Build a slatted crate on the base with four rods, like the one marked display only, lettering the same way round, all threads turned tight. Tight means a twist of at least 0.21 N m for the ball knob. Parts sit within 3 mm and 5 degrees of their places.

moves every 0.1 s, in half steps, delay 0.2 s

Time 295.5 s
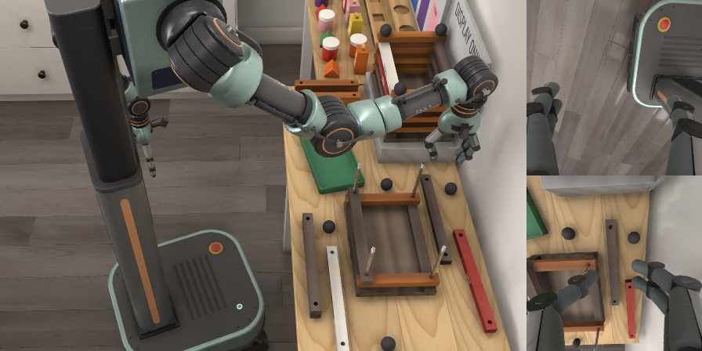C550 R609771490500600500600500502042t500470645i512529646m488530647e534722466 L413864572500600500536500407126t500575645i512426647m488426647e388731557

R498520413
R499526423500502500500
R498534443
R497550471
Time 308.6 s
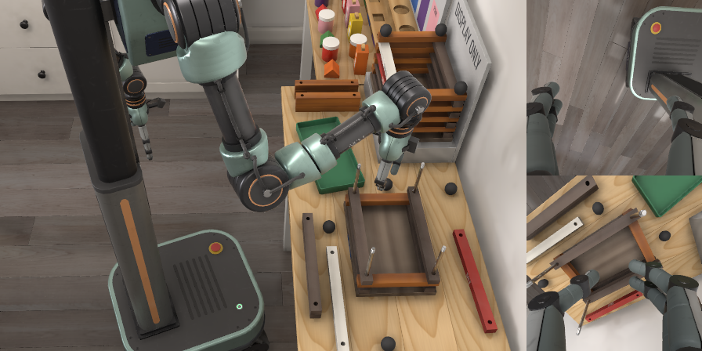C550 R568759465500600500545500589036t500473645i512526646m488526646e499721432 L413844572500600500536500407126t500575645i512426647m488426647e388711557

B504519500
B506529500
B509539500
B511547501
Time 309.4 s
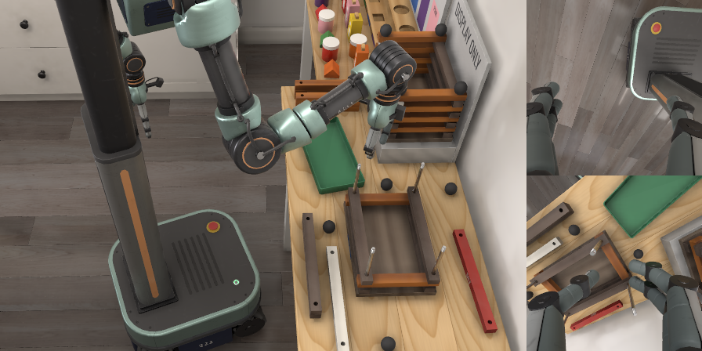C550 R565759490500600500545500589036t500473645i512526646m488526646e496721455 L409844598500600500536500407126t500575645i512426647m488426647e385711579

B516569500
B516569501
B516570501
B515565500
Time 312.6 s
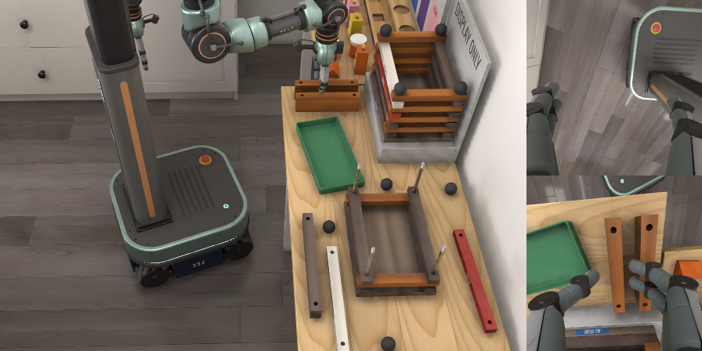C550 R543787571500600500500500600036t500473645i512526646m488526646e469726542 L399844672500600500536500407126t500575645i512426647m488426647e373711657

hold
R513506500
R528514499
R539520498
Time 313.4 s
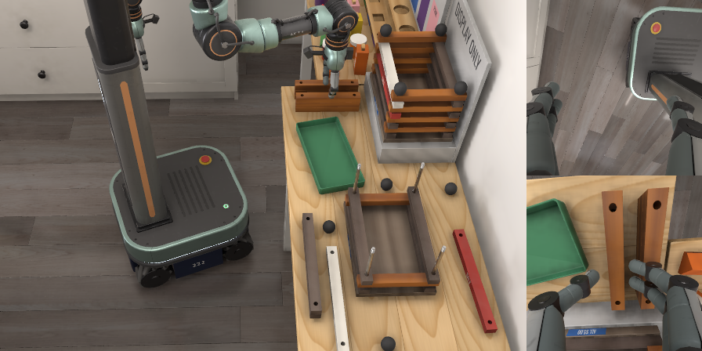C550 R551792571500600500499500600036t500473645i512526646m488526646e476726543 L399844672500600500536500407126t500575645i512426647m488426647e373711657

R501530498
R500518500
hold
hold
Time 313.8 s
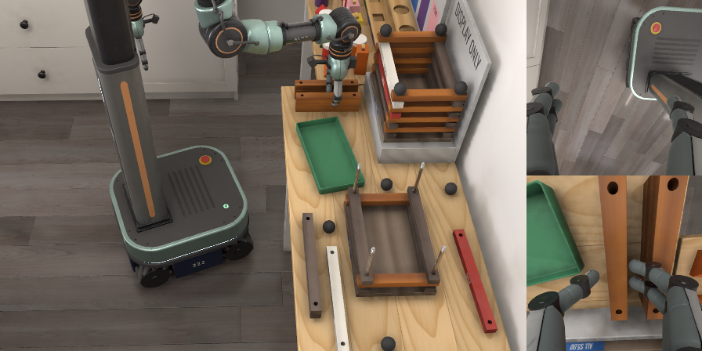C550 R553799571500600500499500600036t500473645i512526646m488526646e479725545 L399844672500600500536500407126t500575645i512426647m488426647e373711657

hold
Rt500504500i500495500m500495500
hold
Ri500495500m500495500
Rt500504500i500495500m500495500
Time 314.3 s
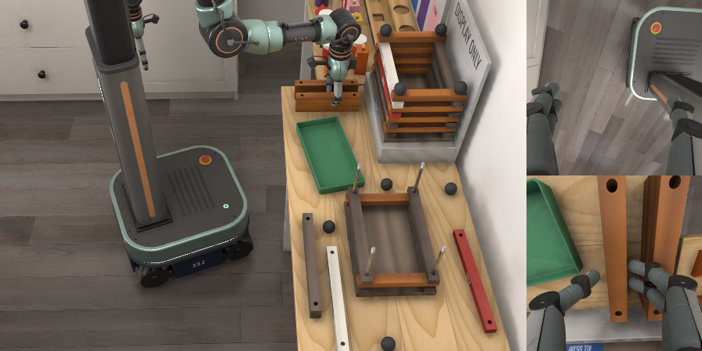C550 R553799571500600500499500600030t500476645i512523646m488523647e479725545 L399844672500600500536500407126t500575645i512426647m488426647e373711657

Ri500495500m500495500
Rt500504501i500495500m500495500
Rt500501501i500495500m500495500
Rt500504499i500496499m500496499
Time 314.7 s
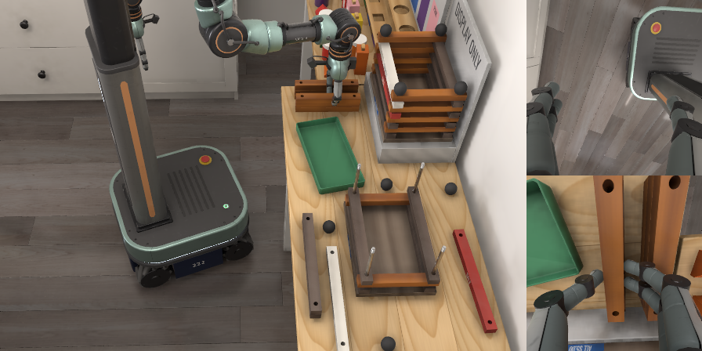C550 R553799571500600500499500600022t500479645i512518647m488518647e479725545 L399844672500600500536500407126t500575645i512426647m488426647e373711657

Rt500516493i500488495m500488495
Rt500527486i500481491m500481491
R498486499t500529485i500478490m500479490
R498464499t500529485i500477490m500478490
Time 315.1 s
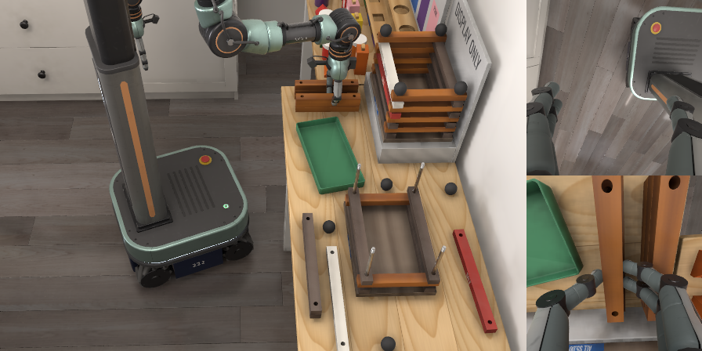C550 R553799571500600500499500600019t500480645i512516646m488516646e479725545 L399844672500600500536500407126t500575645i512426647m488426647e373711657

R500432500
R500400500
R501382494500506500500
R503370486500514500500
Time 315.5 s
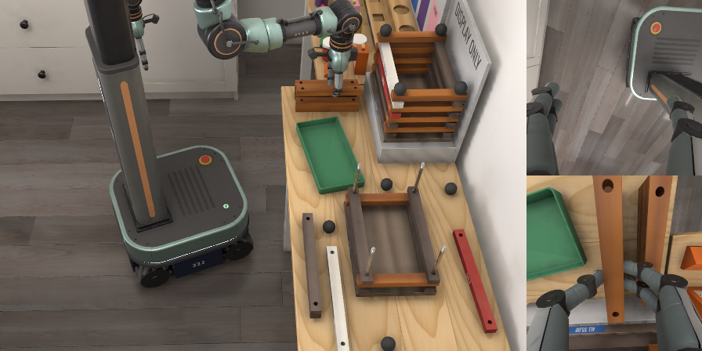C550 R553790571500600500499500600018t500481645i512516646m488516646e478725544 L399844672500600500536500407126t500575645i512426647m488426647e373711657

R509376466499532502500
R516392440499554502500
R522412419499574502500
R527436406500586500500
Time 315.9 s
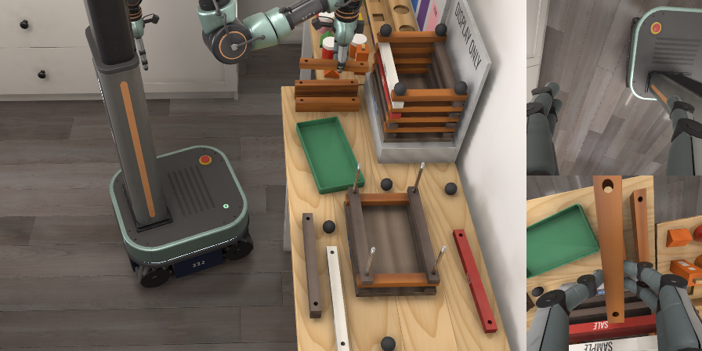C550 R554762564500600500521500598018t500481645i512516646m488516646e484722532 L399844672500600500536500407126t500575645i512426647m488426647e373711657

R528458399500592500500
R529466398500596500500
R529466398500598500500
R527466401500596500500
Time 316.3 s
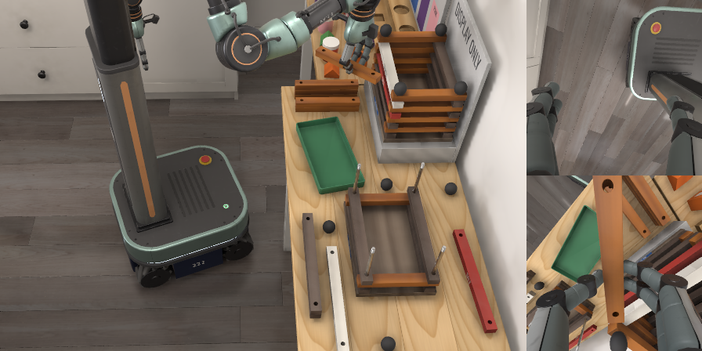C550 R560752547500600499569500572018t500481645i512516646m488516646e490711513 L399844672500600500536500407126t500575645i512426647m488426647e373711657

R528466399500598500500
R526468403500594500500
R528468399500596500500
R528470399501596498500
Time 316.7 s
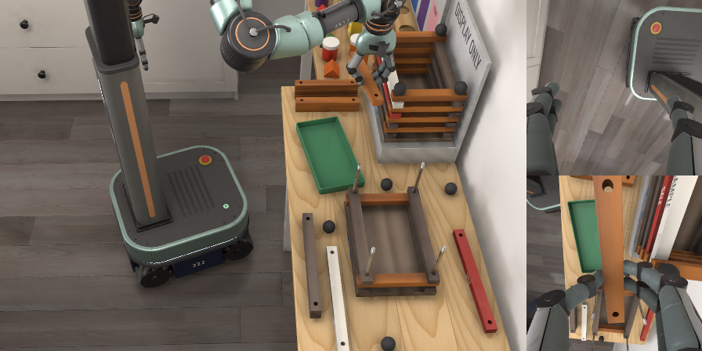C550 R566746526500600500599500512018t500481645i512516646m488516646e494692493 L399844672500600500536500407126t500575645i512426647m488426647e373711657

R528480399499598497500
R528496404498594499500
R529516402500594500500
R530540400500596500500
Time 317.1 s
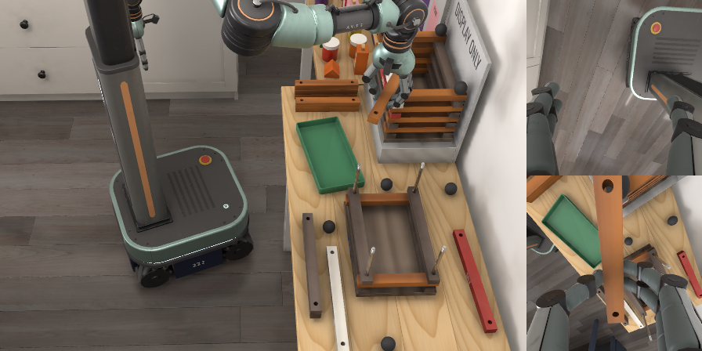C550 R572742502500600500580500440018t500481645i512516646m488516646e496672484 L399844672500600500536500407126t500575645i512426647m488426647e373711657

R527558406498590499500
R524568415498582499500
R519562433498566499500
R512546456498546499500
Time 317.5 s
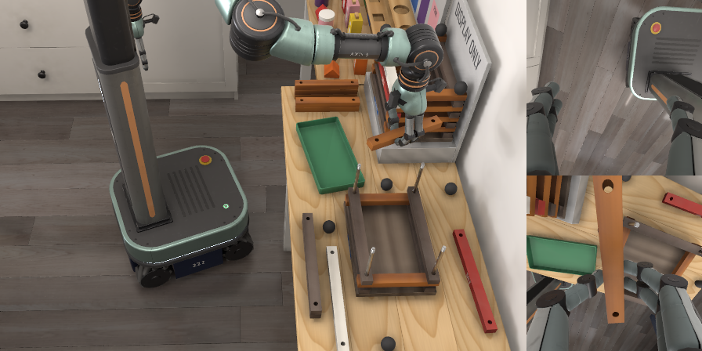C550 R578750485500600501534501406018t500481644i512516646m488516646e498679488 L399843672500600500536500407126t500575645i512426647m488426647e373711657

R506526476498528499500
R502512488497514501500
R501506494498506499500
R500502500498502499500
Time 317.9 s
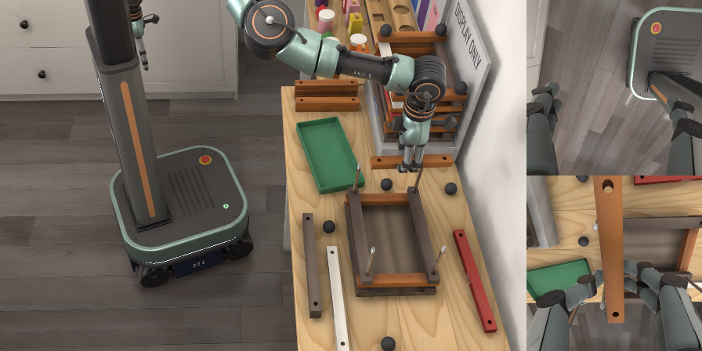C550 R580759475500600501503501400018t500481644i512516646m488516646e505686496 L399844672500600500536500407126t500575645i512426647m488426647e373711657

hold
hold
hold
R497496501
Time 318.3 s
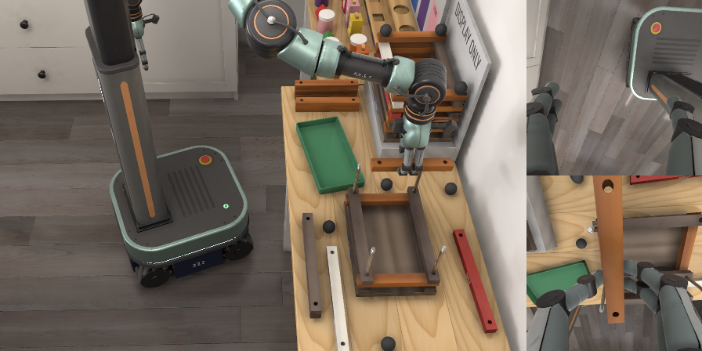C550 R580760475500600500502500400018t500481644i512516646m488516646e505686497 L399844672500600500536500407126t500575645i512426647m488426647e373711657

R496496503
R485498512498500499500
R469502524
R457504530496500500500
R456506531
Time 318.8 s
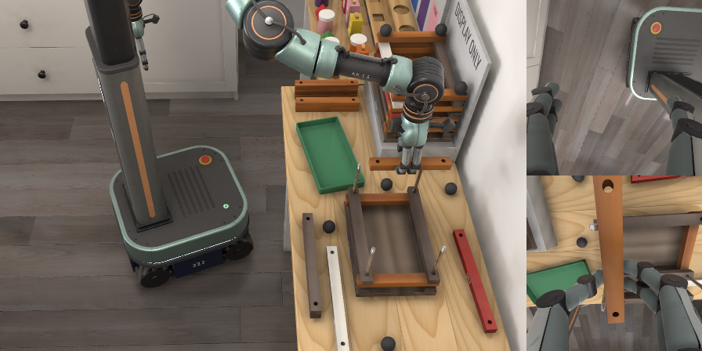C550 R579760476500600499502499400018t500481644i512516646m488516646e504686495 L399844672500600500536500407126t500575645i512426647m488426647e373711657

R466510525
R484512514
R496514507
R498516504
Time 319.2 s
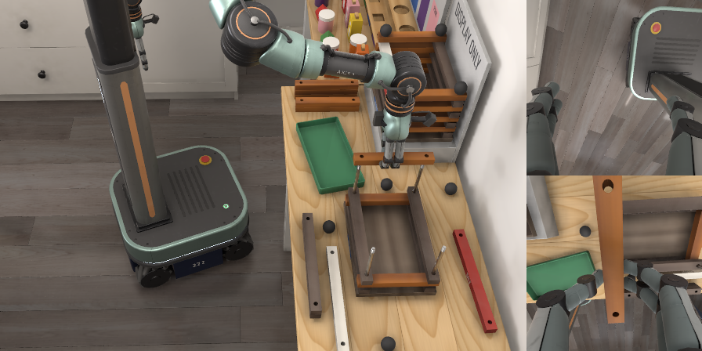C550 R571762481500600497502497400018t500481644i512516646m488516646e495683488 L398844672500600500536500407126t500575645i512426647m488426647e373711657

R499514502
R499510502
R499510502
R497512501
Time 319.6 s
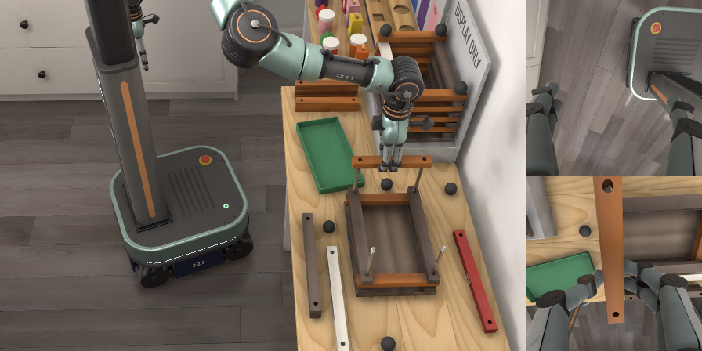C550 R571766482500600498502498400018t500481644i512516646m488516646e495686490 L399843672500600500536500407126t500575645i512426647m488426647e373711657

R497512501
R499510502
R499506502
R499502502
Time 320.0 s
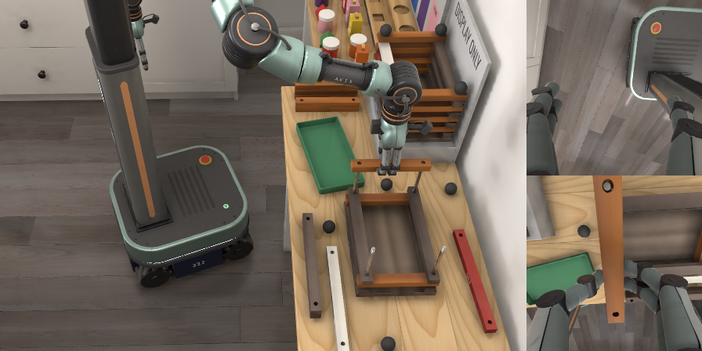C550 R571769482500600498502498400018t500481644i512516646m488516646e495688491 L399844672500600500536500407126t500575645i512426647m488426647e373711657

hold
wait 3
R499496502
R499494502
hold
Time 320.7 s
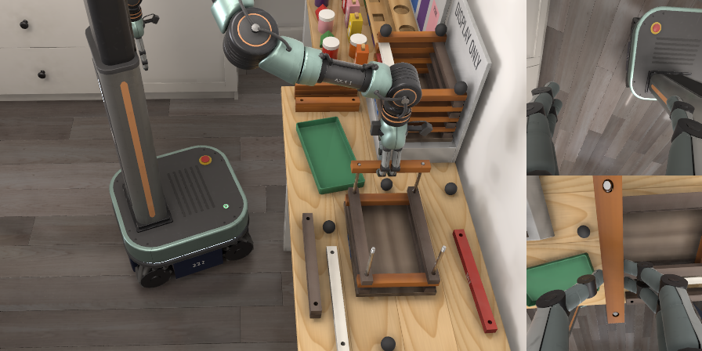C550 R571770482500600498502498400018t500481644i512516646m488516646e495689492 L399844672500600500536500407126t500575645i512426647m488426647e373711657

hold
hold
R497514501
R499534502
R499558502
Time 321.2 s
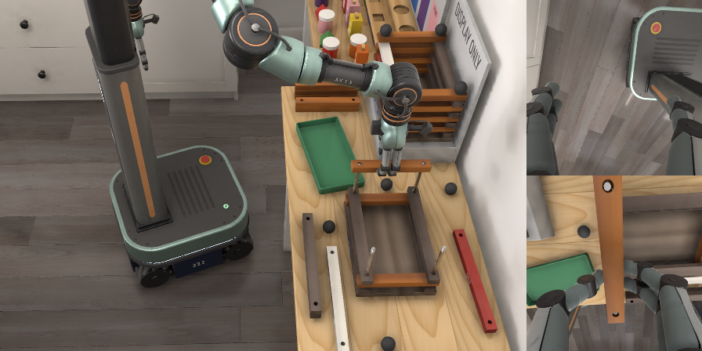C550 R571769482500600498502498400018t500481644i512516646m488516646e495689492 L399844672500600500536500407126t500575645i512426647m488426647e373711657

R499572502
R497574501
R499562502
R499544502
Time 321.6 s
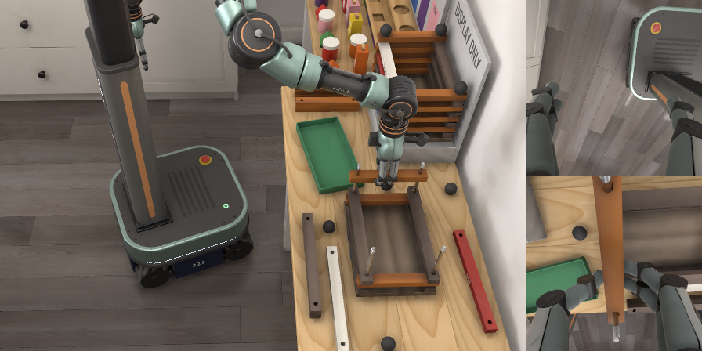C550 R571780482500600498502498400018t500481644i512516646m488516646e498695498 L399844672500600500536500407126t500575645i512426647m488426647e373711657

R499526502
R500510500
R499502502498500499500
hold
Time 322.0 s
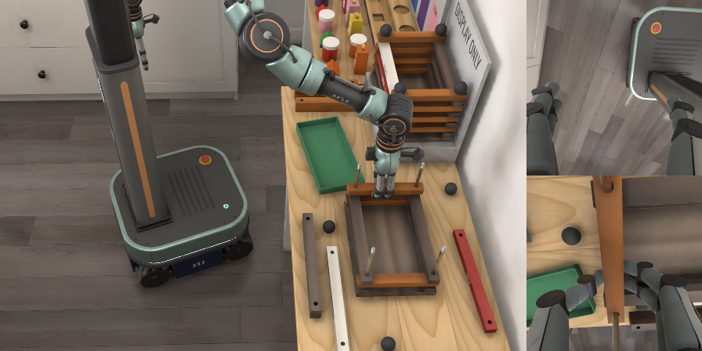C550 R571791482500600498502498400018t500481644i512516646m488516646e502699506 L399844672500600500536500407126t500575645i512426647m488426647e373711657

hold
R497496501502500501500t500521490i500482492m500483493
Rt500508497i500494498m500494498
Rt500499500i500501500m500501500
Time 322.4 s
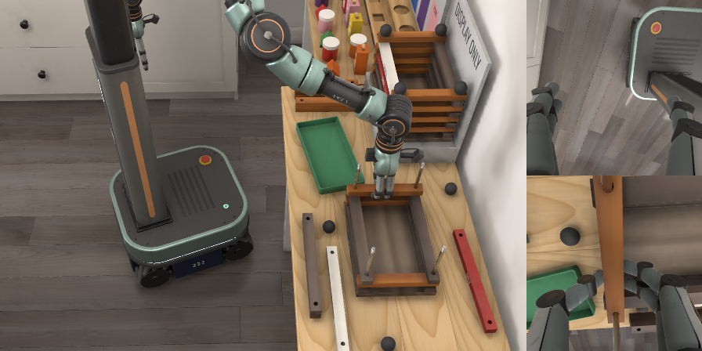C550 R571791482500600497502497400018t500481644i512516646m488516646e503699506 L399844672500600500536500407126t500575645i512426647m488426647e373711657

R499498502498500499500t500498500i500502500m500502500
Rt500497500i500503500m500503500
R499494502t500497500i500504500m500504500
R495476504500496500500t500494500i500507500m500507500
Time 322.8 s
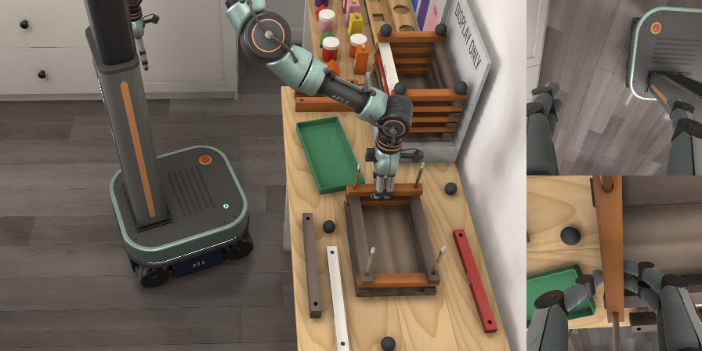C550 R571791482500600498502498400022t500479645i512518647m488518647e503699506 L399844672500600500536500407126t500575645i512426647m488426647e373711657

R491458513500488500500t500496500
R478462534500468500500
R463476557500448500500t500499501i500502500m500502500
R449490580502428501500
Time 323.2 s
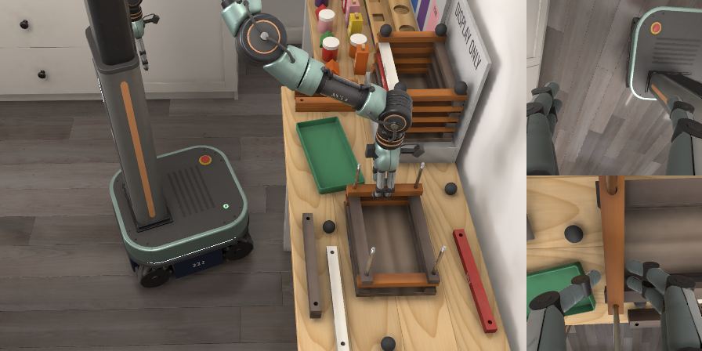C550 R570786484500600497508497400034t500473645i512525647m488525647e496698500 L399844672500600500536500407126t500575645i512426647m488426647e373711657

R441500595502414501500
R439504603502404501500
R440504602502404501500
R439504603502402501500
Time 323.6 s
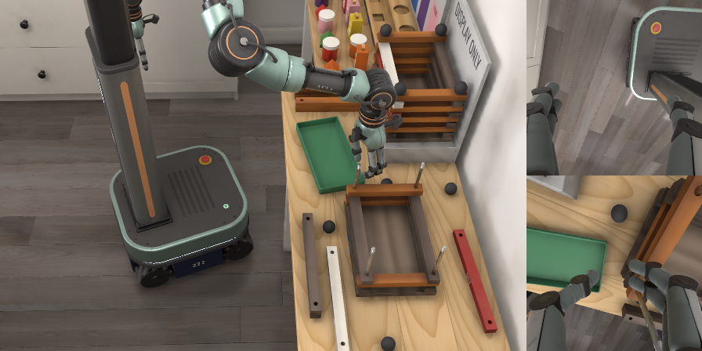C550 R561785498501600497551497414036t500473646i512526647m488526647e487697495 L399844672500600500536500407126t500575645i512426647m488426647e373711657

R442504605502404501500
R450504609501402503500
R458502609501404503500
R472502614501404503500
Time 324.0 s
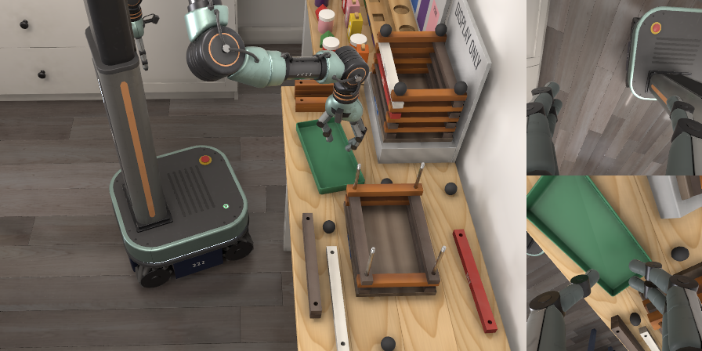C550 R548786521502600499597498474036t500473646i512526647m488526647e475704498 L399844672500600500536500407126t500575645i512426647m488426647e373711657

R482500615499404502500
R491500620500402500500
R498500616500404500500
R500500620499402502500
